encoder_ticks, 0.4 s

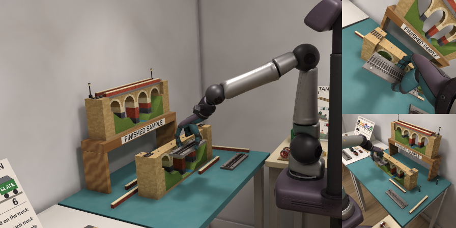R joints -67 2 -39 108 -27 40 48, 476 177 175, 2 2 -100, 100 -5 2, 52, tips 15 12 124, 23 79 125, 6 79 125, -10 42 56, -22 41 51. Torso joints 530. Camera -161 1477 643, 46 -86 -23, -88 -46 -6
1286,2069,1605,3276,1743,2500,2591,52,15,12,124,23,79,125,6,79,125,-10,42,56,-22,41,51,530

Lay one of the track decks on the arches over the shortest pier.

1424,2213,1612,3092,1973,2517,2357,37,17,40,119,22,66,123,6,66,122,-10,42,56,-21,41,51,530
